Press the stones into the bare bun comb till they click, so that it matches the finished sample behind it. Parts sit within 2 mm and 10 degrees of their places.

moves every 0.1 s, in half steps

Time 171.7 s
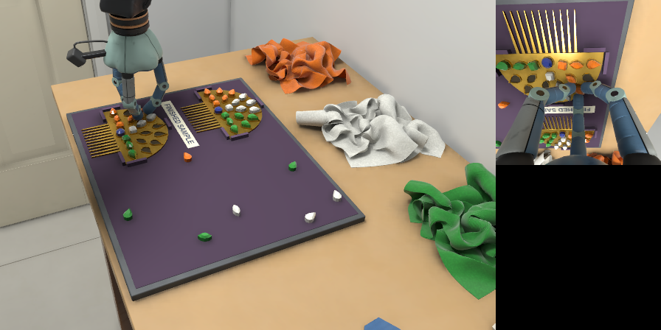C539 R457629440500600500511500599010t500487646i511507646m489506646e429518374

hold
hold
hold
hold
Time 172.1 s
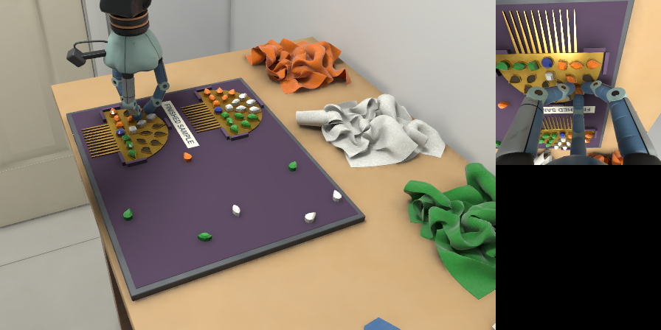C539 R457629440500600500511500599012t500485646i512507646m488507646e429518374

R500490500
R500482500t500504501i496498501m503498501
R500486500
R500494500t500504500i496497500m504498500
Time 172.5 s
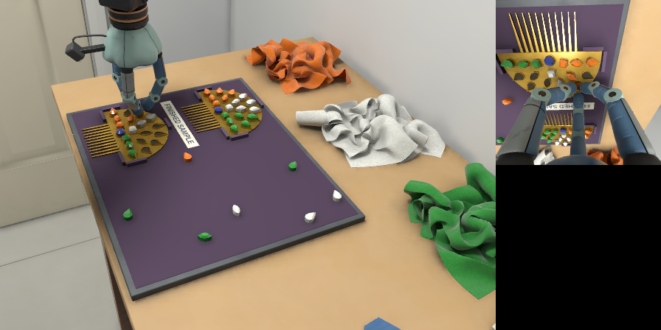C539 R457626440500600500511500599006t500489647i509506647m490506647e429516373

Rt500505500i494497500m505497500
Rt500501500i500500499m501499500
R500502500
R500506500
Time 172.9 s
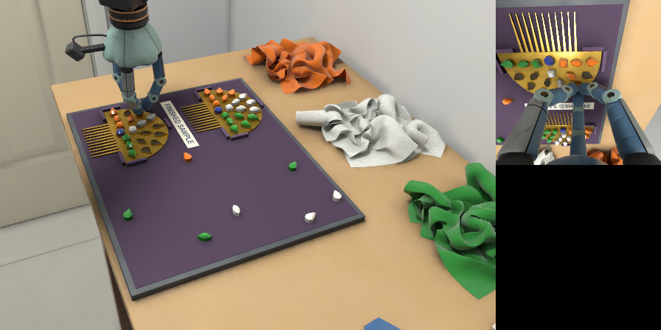C539 R457626440500600500511500599003t500490647i508505646m492504647e429516373

R500510500
R500512500
R500514500
R500518500
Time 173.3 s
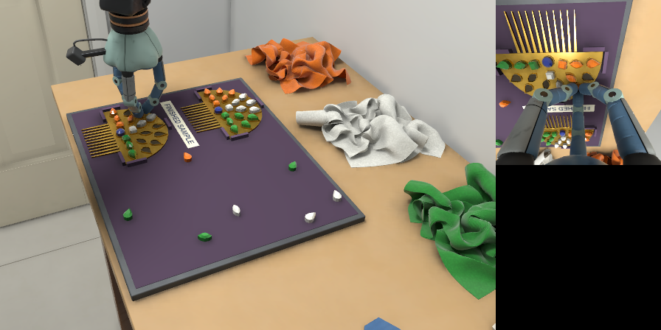C539 R457628440500600500511500599003t500490647i509505646m492504647e429517374

R500520500i500500501m499501500
R500522500
R498524499
R498528499
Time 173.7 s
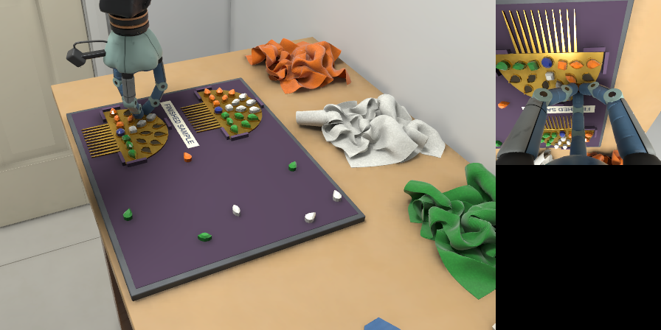C539 R457629440500600501511499599003t500491646i508505646m491504646e429518374

Rm500501501
Rm500501500
Rt500504498i494496497m506497497
hold
R500524500t500504498
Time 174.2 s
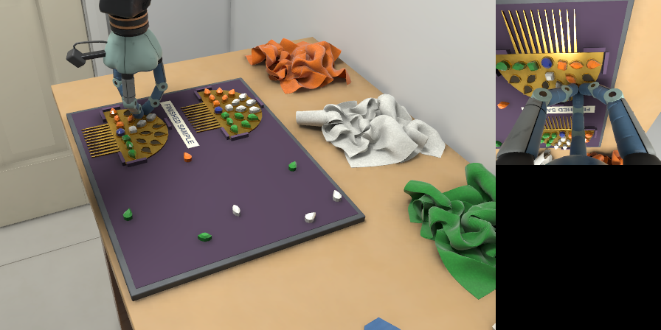C539 R457629440500600501511499599003t500491645i508505646m492504645e429518374

R500514500
R500502500t500503499i496497498m504498498
R500498500t500501500i499499500m501499500
R500494500t500499500i501501500m499501500
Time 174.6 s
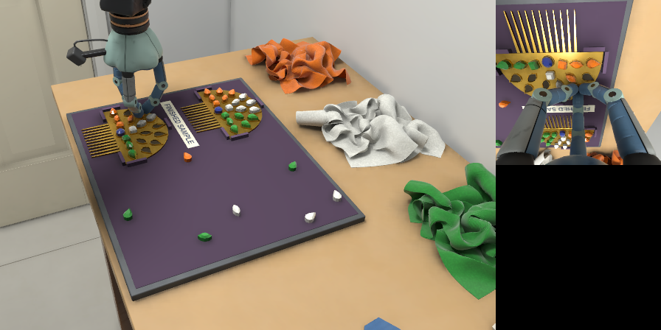C539 R457628440500600500511500599003t500491646i509505646m492504646e429517374

R500482500t500498500i502502500m498501500
R501472498t500499500i500501500m500500499
R510472486500490500500t500494500i505503500m495503500
R524480470500478500500t500494501i505503501m494504501
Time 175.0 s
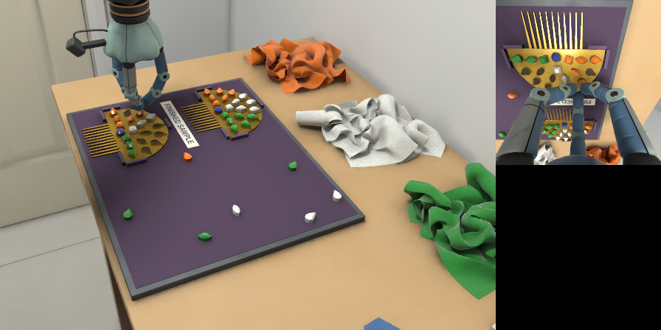C539 R459623438500600500505500600009t500487646i511507646m489506645e429514371

R540488452500464500500t500494501i505502501
R553496436500452500500
R563500424500444500500i502501500
R565502419498440501500t500499500
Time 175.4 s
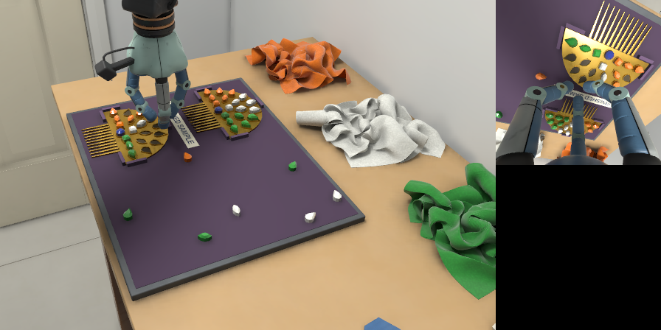C539 R471622423500600501468499595018t500483647i515509646m485508646e434509364

R557502428498446501500
R548502439500456500500
R533502457499468498500
R520502475499482498500
